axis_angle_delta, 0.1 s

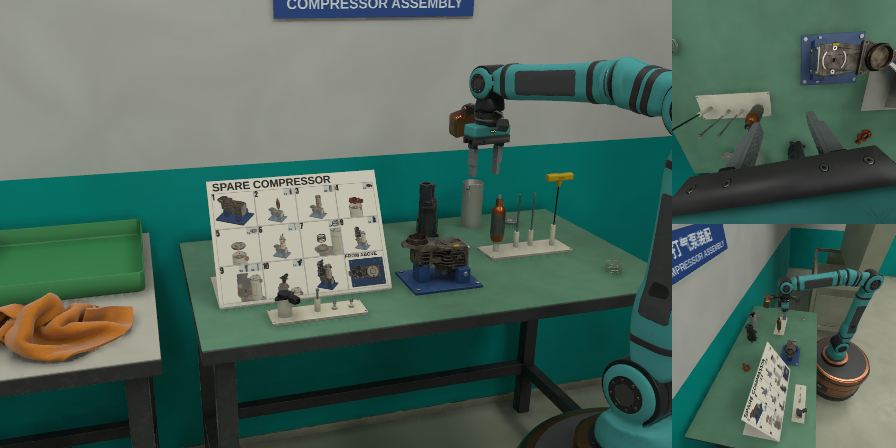R 579 60 997, 0 1 -100, 0 100 1, 61. Camera -814 1163 1444, 85 -42 -32, -44 -90 0

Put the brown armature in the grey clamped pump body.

position: 2.4 -6.3 -2.5; rotation: -0.95 -0.31 0.03 0.6
